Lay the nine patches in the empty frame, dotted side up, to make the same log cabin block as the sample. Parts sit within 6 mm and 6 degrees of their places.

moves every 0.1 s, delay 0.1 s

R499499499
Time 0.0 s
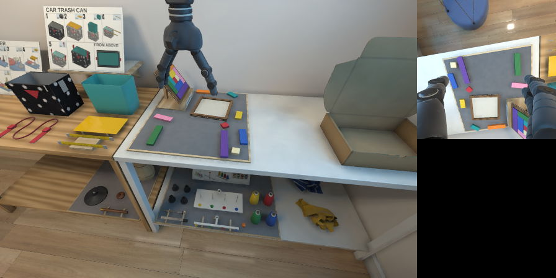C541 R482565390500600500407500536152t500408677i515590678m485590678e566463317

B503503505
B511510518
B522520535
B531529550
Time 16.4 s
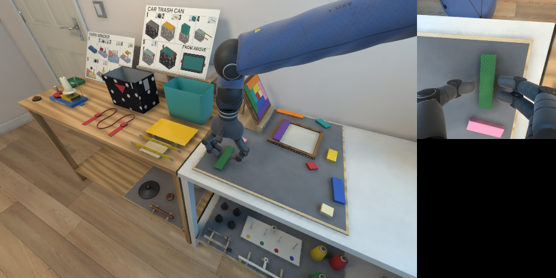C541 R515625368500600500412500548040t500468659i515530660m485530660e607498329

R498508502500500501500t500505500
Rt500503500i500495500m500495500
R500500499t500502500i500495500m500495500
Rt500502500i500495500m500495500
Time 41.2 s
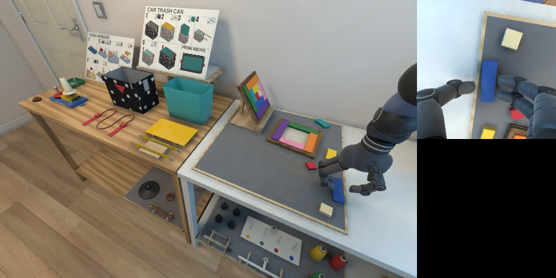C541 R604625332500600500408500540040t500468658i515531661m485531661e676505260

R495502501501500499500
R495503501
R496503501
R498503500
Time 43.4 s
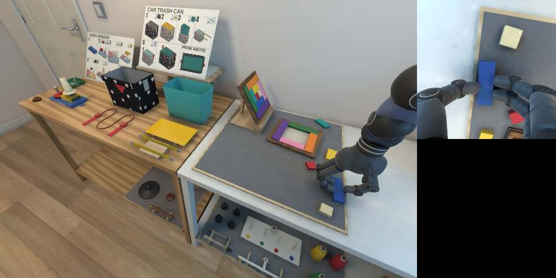C541 R603628333500600500408500540024t500475658i515521660m485521660e675506262

R492468528500502501500t500506498i500495499m500495498e488483511
R487473549501504501500i500495498e480484528
R484483563501505501500t500507497i500494498m500494498e476490540
R483492567501505502500e476499544
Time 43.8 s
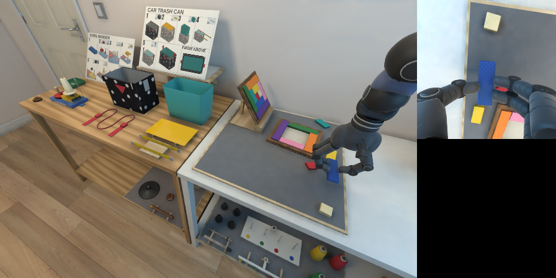C541 R599616348499600501410499543023t500475659i515521660m485521660e670500267

R484497568502505502500t500508496i500493497m500493497e475503544
R484499568503506502500e474506544
R483499567503506502500e473508543
R483500566503506502500e472509542
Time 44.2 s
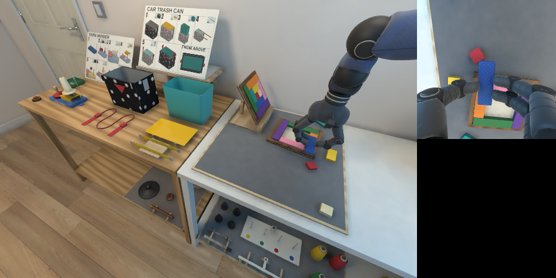C541 R593615376496600502414495550023t500475659i515521660m485521660e658499286

R485505561503505502500e473512539
R487508553503505502500e477514533
R491512534
R495513517502502501500
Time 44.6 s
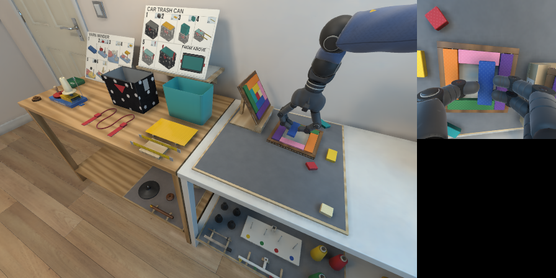C541 R588618400493600504418492556023t500475659i515521660m485521660e646503303

R499509506
R500503501
hold
hold
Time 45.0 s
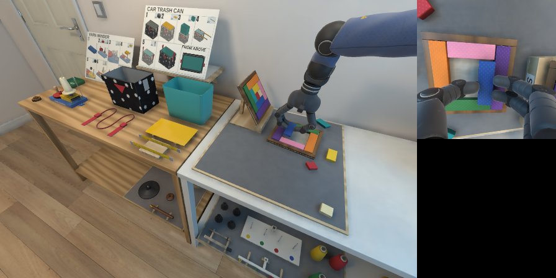C541 R587621403493600506418491557023t500475659i515521660m485521660e645506306

hold
hold
R499506500500500499500
R498511500500500498500
R498511500
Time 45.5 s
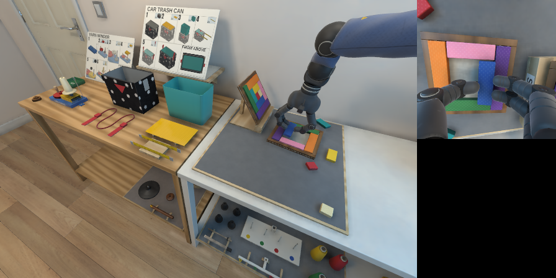C541 R587622403493600506418491557023t500475659i515521660m485521660e645506307

R497506500
hold
hold
hold
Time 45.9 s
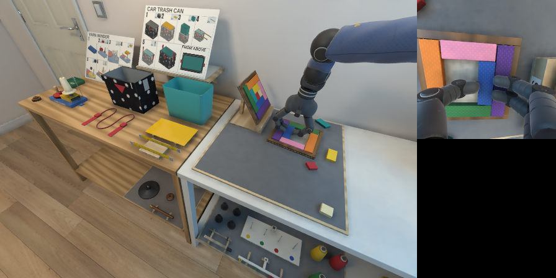C541 R587626403494600506418492557023t500475659i515521660m485521660e644508308

hold
R499499500t500505498i500497499m500497499
Rt500500499i500499500m500499500
Rt500498500i500502500m500502500
R500497500t500497500i500503500m500503500
R502487500500499500500t500495500i500505500m500505500
R508477502500496499500t500493500i500509500m500509500
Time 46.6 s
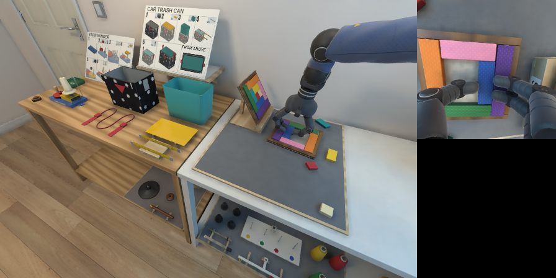C541 R587626403494600506418492557025t500474659i515521660m485521660e644508308

R525474509500486498500t500495500i500507500m500507500e495483496
R544479516499476497500e493484498
R556487521499470497500e491487501
R560495522499467497500e489492505
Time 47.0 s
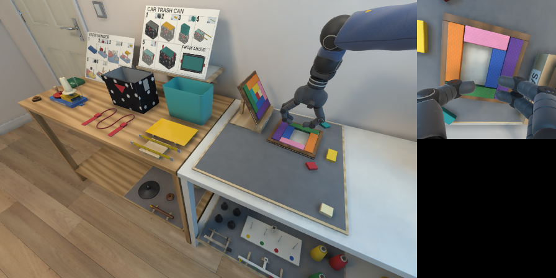C541 R594618406495600505411493545039t500468659i515529660m485529660e643502306

R560499522499466496500e486496510
R557503521500467496500
R549511518500469497500e493517516
R539518513499473497500e500531516
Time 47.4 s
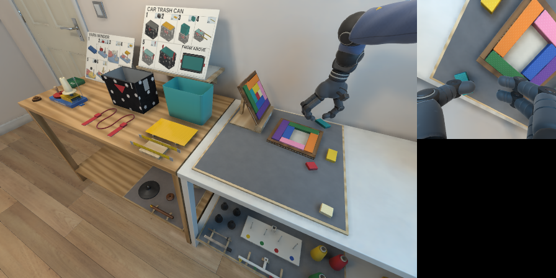C541 R623617416497600501400497493041t500467659i515530660m485530660e638499309

R522521507500483497500e503530513
R507518503500493498500
R499510500
hold
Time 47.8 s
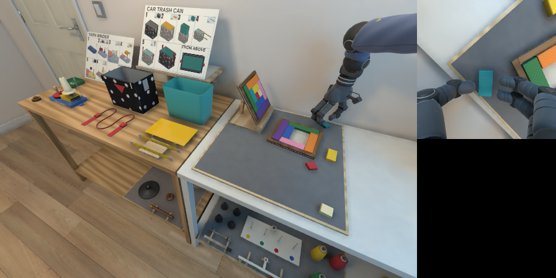C541 R634625420499600500406499467041t500467659i515530660m485530660e639508312

R499499499
hold
hold
hold
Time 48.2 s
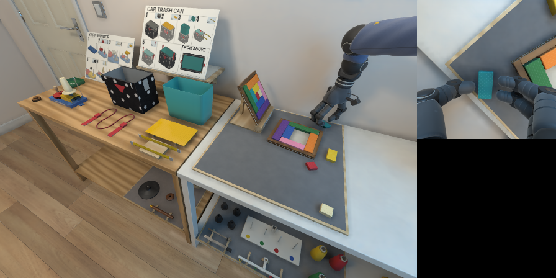C541 R634626420500600500406500467041t500467659i515530660m485530660e639509313

hold
R499502500500499500500t500508500i500495500m500495500
R500505500
R500505500501499500500i500495500m500495500
R500502499i500495500m500495500
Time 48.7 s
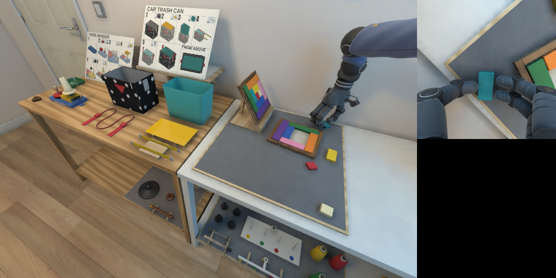C541 R634628420500600500406500466030t500474659i515526660m485526660e639510313

Ri500495500m500495500
Rt500501500i500495500m500495500
Rt500498500i500495500m500495500
Rt500500498i500499499m500499499
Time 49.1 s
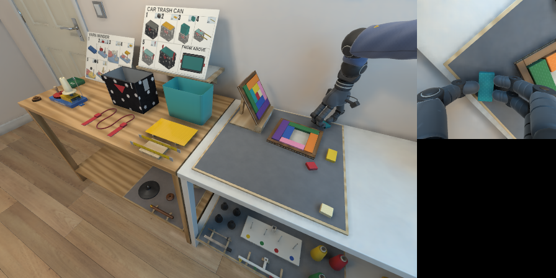C541 R634628420500600501406500466024t500475659i515522660m485522660e640510313

Rt500502498i500499499m500499499
hold
R498497499t500505499i500498500m500498500
R497486499500499500500t500504499
R493475496500497499500t500504499i500497499m500497499
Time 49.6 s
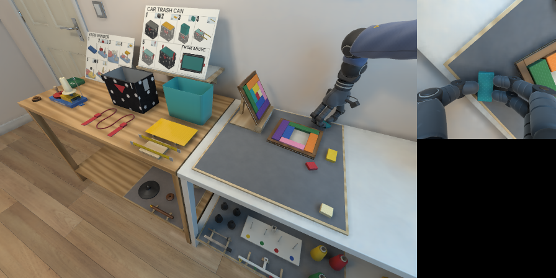C541 R634628420500600501406500466024t500475658i515521660m485521660e640510313

R477470486501489499500t500504498i500496498m500496498
R459475476502481498500t500505498i500495498m500495498e503474484
R449484470503476497500t500506498e503474483
R446494467502474497500
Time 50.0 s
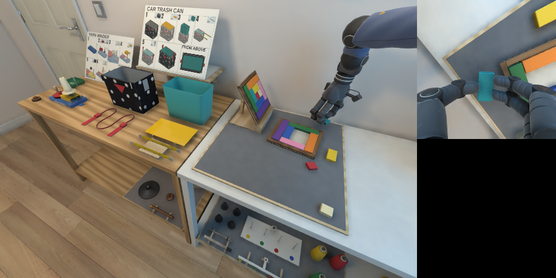C541 R626618415501600503412502452023t500475659i515521660m485521660e641501307

R451502470502474497500e506495491
R459505475501476497500t500507496i500494497m500494497e508506496
R473508484501483498500
R485510491500490499500t500509496i500493497m500493497
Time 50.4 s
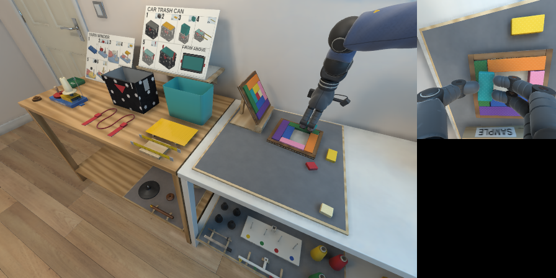C541 R606618403505600507436509424023t500475659i515521660m485521660e643496302

R493508496
hold
hold
hold
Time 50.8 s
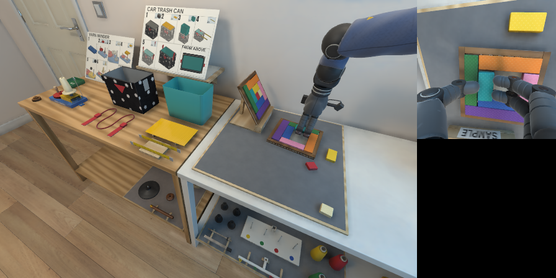C541 R602622401506600508443510419023t500475660i515521660m485521660e643497303

hold
R499501500501499501500
R499504501501499502500
R499507501
R499507501
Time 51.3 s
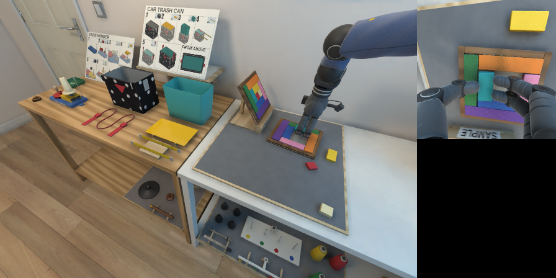C541 R602622401504600509443509418023t500475660i515521660m485521660e645498302

R499506501
R500504501
hold
hold
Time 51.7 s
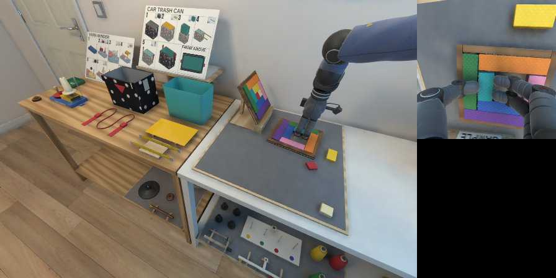C541 R602626402504600509443509418023t500475660i515521660m485521660e645500303

hold
R499499500t500504498i500496499m500496499
R499500500t500500499i500499500m500499500
Rt500498500i500502500m500502500
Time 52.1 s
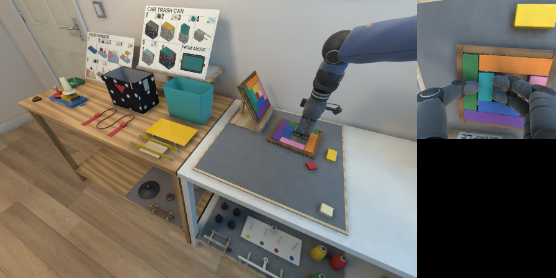C541 R602626402504600509443509418023t500475660i515521660m485521660e645501303

R499498499t500497500i500503500m500503500
R500489498500502500500t500495501i500505500m500505500
R501480495500506501500t500492500i500508500m500508500
R506477486500517502500t500494500
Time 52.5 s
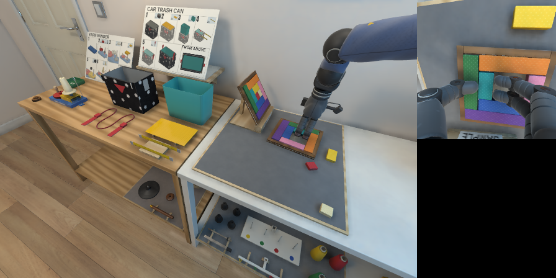C541 R602624402504600509442509419030t500472660i515524661m485524661e645500303

R511481476499529503500t500497499e518499480
R516488468499539503500e523504477
R517493465498544504500e526509475
R518497464498546504500e527513475
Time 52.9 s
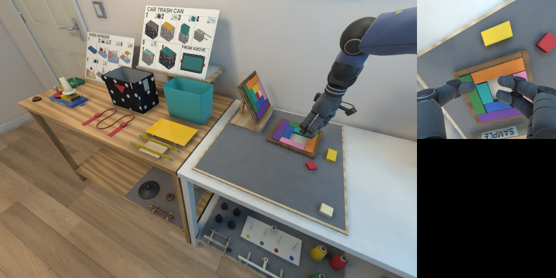C541 R608617391503600507412506453040t500467659i515530661m485530661e652499294

R518500465497546503500e525514476
R517503466497546503500e523516478
R515506469497545502500e517507479
R512510475497541501500e509500486
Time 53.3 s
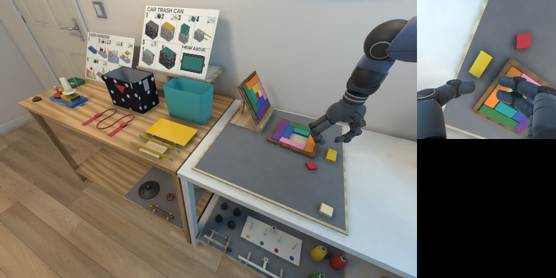C541 R615618377501600503402500518040t500467659i515530661m485530661e663504283

R508512482498533501500e507504492
R504514490498520501500
R501514496499509500500
R499509499
